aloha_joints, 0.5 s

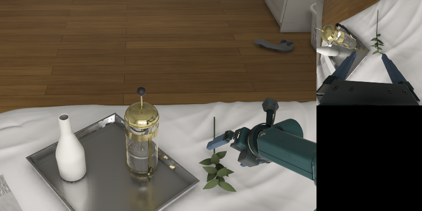R joints 21 -24 138 -1 27 -135, 229 -133 185, 59 -23 -78, -76 -49 -43, 80. Camera -99 475 845, 53 -59 -61, -74 -68 1
[0.364, -0.420, 2.410, -0.022, 0.470, -2.362, 1.00]

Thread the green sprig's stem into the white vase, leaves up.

[0.451, -0.230, 2.246, 0.042, 0.530, -2.047, 1.00]
